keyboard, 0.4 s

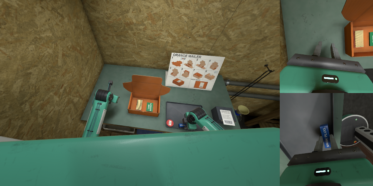R 338 820 234, 1 100 -1, -4 -1 -100, 24. L -193 716 413, 7 88 47, 93 12 -35, 31. Base. Head -3 58. Camera 851, 0 85 53, 100 0 0

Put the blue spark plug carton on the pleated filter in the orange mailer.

R> a14 r64 w8 q9 x5
